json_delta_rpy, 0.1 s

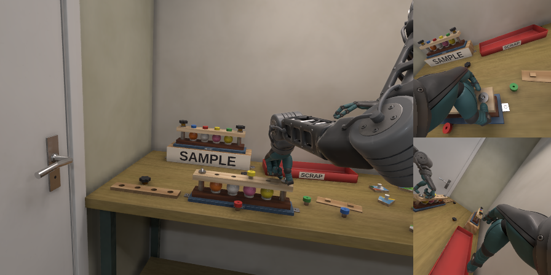R 355 -261 1097, 38 32 -87, 67 55 50, 96, tips 15 -12 123, 21 106 124, 4 106 125, -13 107 122. L 354 204 948, -18 -13 -97, -83 55 8, 20, tips 17 -22 107, 17 -71 107, 6 -44 73, -10 -40 65. Base. Camera -74 962 1263, 70 -68 -22, -68 -73 6

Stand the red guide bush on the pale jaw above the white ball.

{"left": {"position": {"x": 0.9, "y": 0.1, "z": 9.7}, "grip": 0.22}}
